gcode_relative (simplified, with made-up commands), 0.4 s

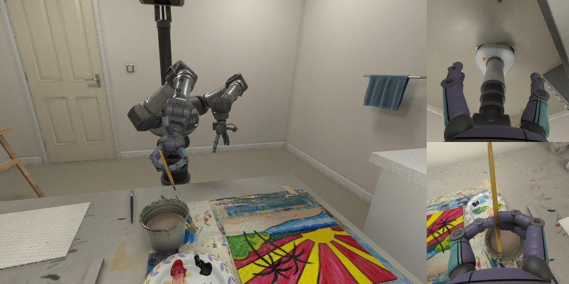R 404 -431 192, 43 -71 -56, -85 -53 2, 2, tips 0 -8 85, 8 5 85, -8 5 85. L 276 -4 89, 0 0 -100, 0 -100 0, 83, tips 0 50 96, 8 -49 97, -8 -49 97. Camera 693 -696 388, -52 79 -33, 83 55 1

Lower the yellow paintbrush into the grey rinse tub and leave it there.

T1 G91 G1 X-3.8 Y-23.0 Z-3.0 A-0.2 B-1.5 C-1.5 S0.0
